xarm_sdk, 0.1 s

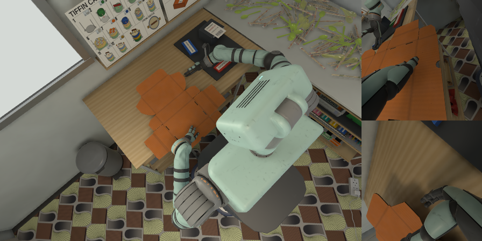R 580 -187 837, 17 98 6, 37 0 -93, 73, tips 13 -4 105, 18 82 105, 4 82 105. L 280 74 753, -5 8 -100, -57 82 10, 25, tips 46 -87 62, 22 -120 81, 4 -130 84. Base. Camera 67 208 1764, 32 -17 -93, -66 -75 -9
right.set_servo_cartesian([579.7, -187.1, 837.5, -86.0, -21.7, -11.1])
right.set_gripper_position(769)
right.move_thumb(12.8, -3.5, 104.5)
right.move_index(17.8, 82.3, 105.1)
right.move_middle(3.7, 81.6, 105.1)
left.set_servo_cartesian([279.7, 73.8, 752.8, 174.5, 0.0, -145.2])
left.set_gripper_position(265)
left.move_thumb(46.3, -87.3, 62.1)
left.move_index(22.3, -120.3, 81.4)
left.move_middle(3.7, -129.8, 84.2)
base.move(0.0, 0.0, 0.0)

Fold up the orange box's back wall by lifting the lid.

right.set_servo_cartesian([579.6, -187.0, 837.7, -86.1, -21.7, -11.0])
right.set_gripper_position(767)
right.move_thumb(12.7, -3.5, 104.5)
right.move_index(17.7, 82.4, 105.1)
right.move_middle(3.4, 81.6, 105.1)
left.set_servo_cartesian([279.5, 74.3, 752.0, 174.1, -0.1, -145.2])
left.set_gripper_position(251)
left.move_thumb(46.4, -87.3, 62.2)
left.move_index(22.3, -119.6, 81.6)
left.move_middle(3.7, -125.8, 88.2)
base.move(-0.1, -0.1, 0.0)
